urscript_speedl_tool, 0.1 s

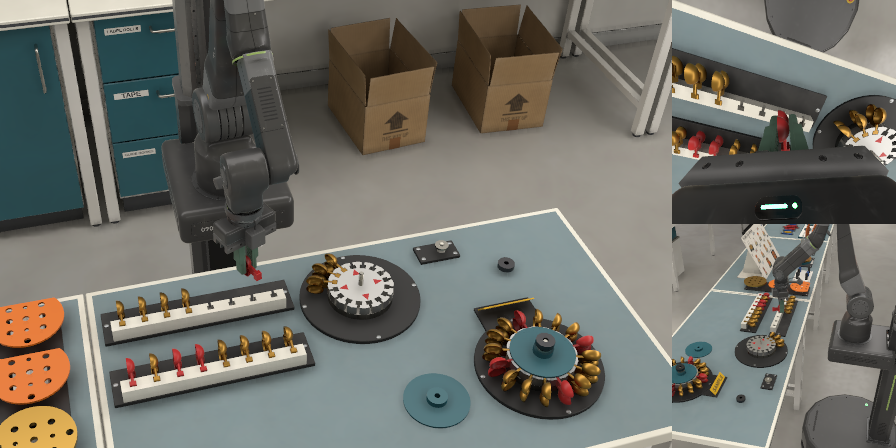R -133 1216 1286, 0 100 0, 78 0 63, 14. Base. Camera 1313, 2 65 76, 100 -3 0

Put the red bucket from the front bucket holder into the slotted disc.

speedl(in_tool([-0.197, 0.132, 0.004, 0.02, 0.03, -1.89]), a=5)
rq_move(255)
set_base([0.000, 0.000, 0.00])
